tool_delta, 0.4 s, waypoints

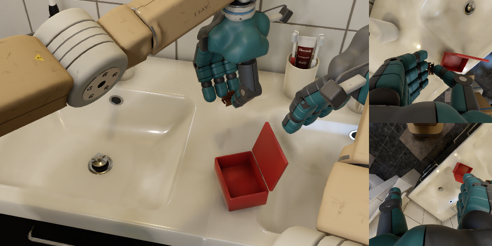R 230 473 412, 0 100 0, -54 0 84, 156, tips 0 -96 181, 43 93 184, 14 93 184, -14 93 184, -43 93 184. L 93 660 730, 1 100 -4, 44 -4 -90, 12, tips 0 21 179, 43 -18 183, 14 -18 183, -14 -18 183, -43 -18 183. Camera 1666, 0 72 70, 100 1 0

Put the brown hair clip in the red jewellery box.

R500500500 L494512502496498469488t500486495i500506498m500507497r500507497l500506498
